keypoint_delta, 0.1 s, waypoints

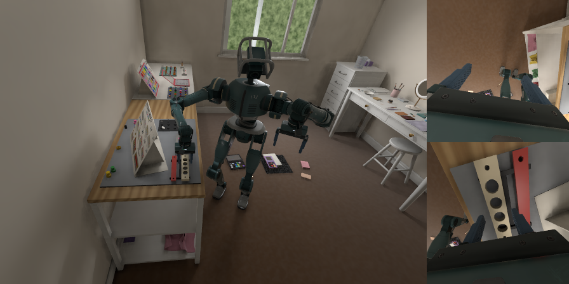R -107 830 942, 0 100 0, -99 0 -12, 58. L 396 588 810, 0 100 0, -92 0 40, 110. Base. Camera 906, 4 59 81, 100 -7 0

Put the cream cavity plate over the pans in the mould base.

R499518500502500499502500501 L500500500 B500500500
